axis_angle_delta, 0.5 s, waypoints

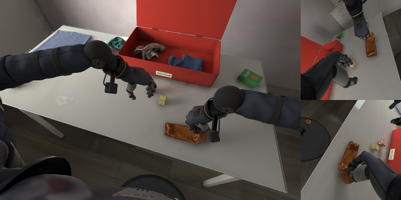R 382 -112 72, -2 -43 -90, 19 88 -43, 0, tips 17 42 123, 22 56 126, 4 54 125, -13 49 122, -27 52 109. L 427 136 161, 0 1 -100, -48 88 0, 44, tips 15 -17 124, 21 -77 125, 4 -76 125, -13 -77 121, -28 -79 109. Base. Head 15 55. Camera 120 19 600, 55 15 -82, 26 -97 0

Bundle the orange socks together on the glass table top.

right position: 0.2 1.2 0.0; rotation: -0.71 0.23 0.66 8.1; thumb: 0.0 1.8 -0.8; index: -0.2 -1.5 -0.6; middle: 0.0 -0.4 -0.2; ring: 0.0 0.0 0.0; little: 0.0 0.0 0.0
left position: 0.0 0.0 0.0; gripper: 4.4; thumb: 0.0 0.0 0.0; index: 0.0 0.0 0.0; middle: 0.0 0.0 0.0; ring: 0.0 0.0 0.0; little: 0.0 0.0 0.0
base: 0.0 0.0 0.0
